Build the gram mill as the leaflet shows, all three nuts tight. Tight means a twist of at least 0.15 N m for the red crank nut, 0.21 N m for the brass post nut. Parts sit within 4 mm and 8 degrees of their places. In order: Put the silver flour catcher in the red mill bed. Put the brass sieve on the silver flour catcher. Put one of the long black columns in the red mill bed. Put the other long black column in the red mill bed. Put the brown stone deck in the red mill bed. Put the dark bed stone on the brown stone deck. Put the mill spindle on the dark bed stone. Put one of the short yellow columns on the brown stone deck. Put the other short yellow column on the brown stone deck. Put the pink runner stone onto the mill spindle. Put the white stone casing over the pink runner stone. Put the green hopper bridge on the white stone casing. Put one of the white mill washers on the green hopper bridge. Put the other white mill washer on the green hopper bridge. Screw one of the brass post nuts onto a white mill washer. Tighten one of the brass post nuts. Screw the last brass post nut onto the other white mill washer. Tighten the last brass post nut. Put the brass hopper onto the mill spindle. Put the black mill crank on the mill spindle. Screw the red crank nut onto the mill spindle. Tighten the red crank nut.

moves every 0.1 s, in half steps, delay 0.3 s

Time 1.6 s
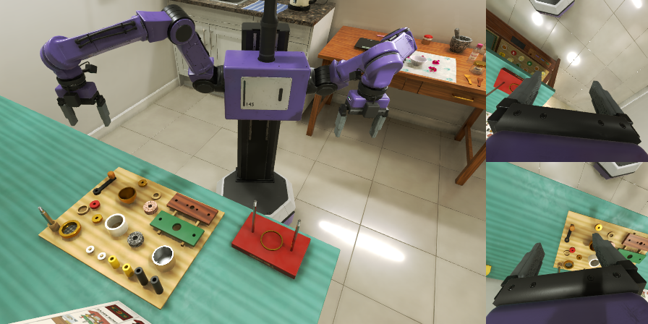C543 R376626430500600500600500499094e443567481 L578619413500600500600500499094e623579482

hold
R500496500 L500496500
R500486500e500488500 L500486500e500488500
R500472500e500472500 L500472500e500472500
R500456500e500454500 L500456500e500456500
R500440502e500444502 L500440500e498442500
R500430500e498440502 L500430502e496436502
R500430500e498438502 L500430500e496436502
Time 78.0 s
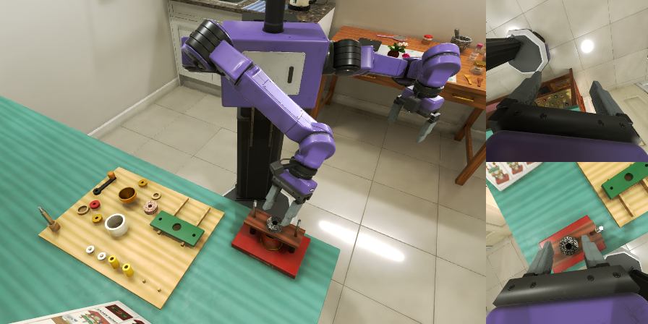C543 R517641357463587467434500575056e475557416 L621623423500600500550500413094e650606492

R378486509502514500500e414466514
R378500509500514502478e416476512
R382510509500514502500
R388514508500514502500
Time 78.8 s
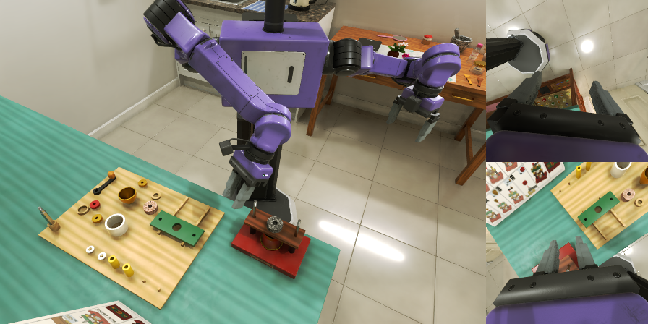C543 R485632359459587472444501583034e450545421 L621623423500600500550500413094e650606492

R400516508500512500500e434504515
R400518508500512502500e438504517
R400518508500512502500
R400518508500512500500
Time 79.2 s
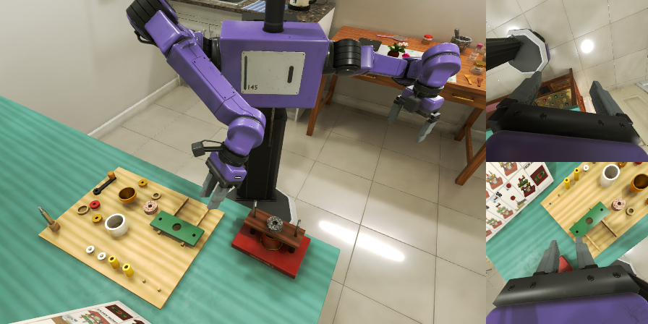C543 R470634361457587475450500586034e440544424 L621623423500600500550500413094e650606492

R400516508500512500500
R400516508500512500500
R400518508500510500500e441514523
R400518508500510500500e441516523
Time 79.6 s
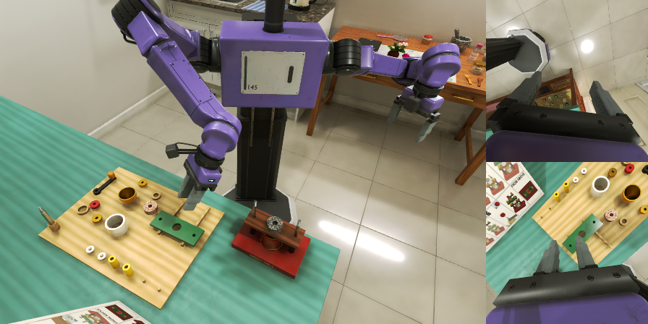C543 R455637362456587477455500589034e431545427 L621623423500600500550500413094e650606492

R400518508500512500500e441518525
R400516508500512502500e445518525
R400516508500512502500
R400516508500512502500
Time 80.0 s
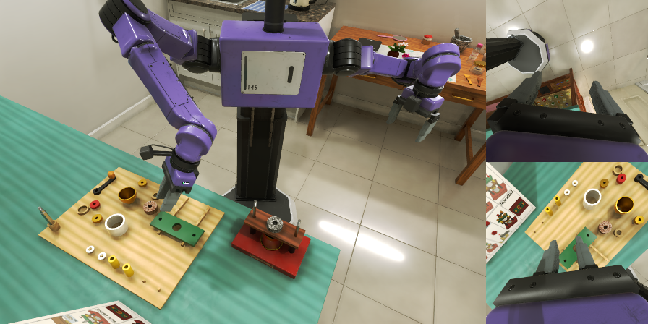C543 R441640363455587480460500592034e423547430 L621623423500600500550500413094e650606492

R400518508500512500500
R400518508500512500500
R400518508500510500500e455524529
R400516508500512500500e455526529
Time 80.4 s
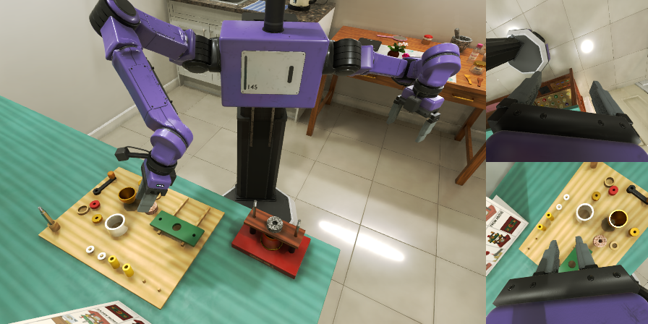C543 R426642364453587483466500594034e415550434 L621623423500600500550500413094e650606492

R400516508500510500500e457528527
R400516508500512500500e461528525
R400518508500512502500e465526525
R400518508500512502500e466528523
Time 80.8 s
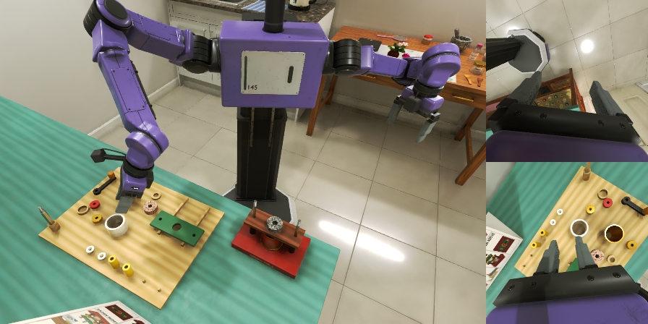C543 R411644365453587486471500596034e408553438 L621623423500600500550500413094e650606492

R400516508500512502500e468528521
R402516508500512500500
R400516508500512500500
R400518508500510500500
